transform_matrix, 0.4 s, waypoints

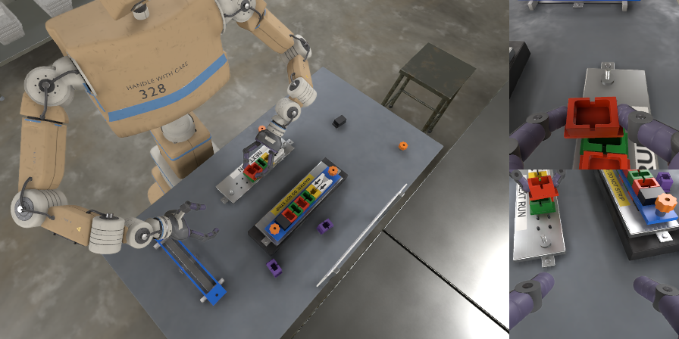R 420 -123 125, 9 76 -65, 99 -12 0, 68, tips 0 -43 146, 0 42 146. L 342 99 77, 20 -79 -59, -97 -25 0, 34, tips 0 25 145, 0 -26 146. Base. Camera 776 -220 1062, -38 29 -88, 60 80 0
right matrix: 0.073 0.993 0.089 0.420 0.642 -0.115 0.758 -0.123 0.763 0.002 -0.646 0.125; gripper: 0.068; thumb: 0.000 -0.043 0.146; index: 0.000 0.042 0.146
left matrix: 0.143 -0.969 0.200 0.342 -0.569 -0.246 -0.785 0.099 0.810 -0.001 -0.586 0.077; gripper: 0.034; thumb: 0.000 0.025 0.145; index: 0.000 -0.026 0.146
base: 0.000 0.000 0.000

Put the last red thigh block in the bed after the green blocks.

right matrix: 0.072 0.993 0.089 0.420 0.641 -0.115 0.759 -0.123 0.764 0.002 -0.645 0.125; thumb: 0.000 -0.042 0.146
left matrix: 0.079 -0.991 0.111 0.334 -0.581 -0.136 -0.802 0.074 0.810 -0.001 -0.587 0.066; gripper: 0.020; thumb: 0.000 -0.007 0.130; index: 0.000 0.020 0.121
